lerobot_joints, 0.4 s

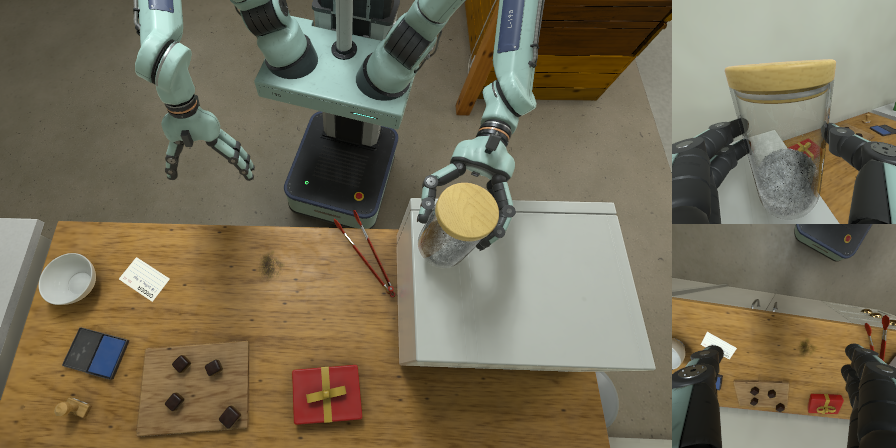R joints -16 23 4 85 -44 77 -106, 637 -133 1177, 23 8 -97, -34 94 0, 152, tips 0 -92 177, 15 91 178, -15 91 178. L joints -16 -2 -38 114 -65 -31 141, 673 422 1310, 97 -15 -18, -15 -99 0, 92, tips 0 59 177, 15 -55 178, -15 -55 178. Torso joints 520. Camera 978 298 1975, -35 -12 -93, -29 96 -2
{"right_j1.pos": -16.1, "right_j2.pos": 23.3, "right_j3.pos": 3.8, "right_j4.pos": 85.5, "right_j5.pos": -44.0, "right_j6.pos": 76.9, "right_j7.pos": -105.8, "right_grip.pos": 100, "right_thumb_x.pos": 0.0, "right_thumb_y.pos": -92.0, "right_thumb_z.pos": 176.9, "right_index_x.pos": 15.2, "right_index_y.pos": 90.8, "right_index_z.pos": 178.1, "right_middle_x.pos": -15.2, "right_middle_y.pos": 90.9, "right_middle_z.pos": 178.2, "left_j1.pos": -16.3, "left_j2.pos": -1.7, "left_j3.pos": -38.2, "left_j4.pos": 114.3, "left_j5.pos": -64.5, "left_j6.pos": -31.0, "left_j7.pos": 140.9, "left_grip.pos": 60, "left_thumb_x.pos": 0.0, "left_thumb_y.pos": 59.4, "left_thumb_z.pos": 176.6, "left_index_x.pos": 15.2, "left_index_y.pos": -54.9, "left_index_z.pos": 178.1, "left_middle_x.pos": -15.2, "left_middle_y.pos": -55.2, "left_middle_z.pos": 178.1, "t1.pos": 520.2}

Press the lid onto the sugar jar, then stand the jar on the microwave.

{"right_j1.pos": -16.1, "right_j2.pos": 23.3, "right_j3.pos": 3.7, "right_j4.pos": 85.6, "right_j5.pos": -44.0, "right_j6.pos": 76.8, "right_j7.pos": -105.8, "right_grip.pos": 100, "right_thumb_x.pos": 0.0, "right_thumb_y.pos": -91.9, "right_thumb_z.pos": 177.0, "right_index_x.pos": 15.2, "right_index_y.pos": 90.8, "right_index_z.pos": 178.2, "right_middle_x.pos": -15.2, "right_middle_y.pos": 90.4, "right_middle_z.pos": 178.3, "left_j1.pos": -10.8, "left_j2.pos": 1.6, "left_j3.pos": -43.3, "left_j4.pos": 113.4, "left_j5.pos": -63.9, "left_j6.pos": -42.6, "left_j7.pos": 144.9, "left_grip.pos": 51, "left_thumb_x.pos": 0.0, "left_thumb_y.pos": 24.1, "left_thumb_z.pos": 171.8, "left_index_x.pos": 15.2, "left_index_y.pos": -25.8, "left_index_z.pos": 174.1, "left_middle_x.pos": -15.2, "left_middle_y.pos": -25.2, "left_middle_z.pos": 174.1, "t1.pos": 520.4}
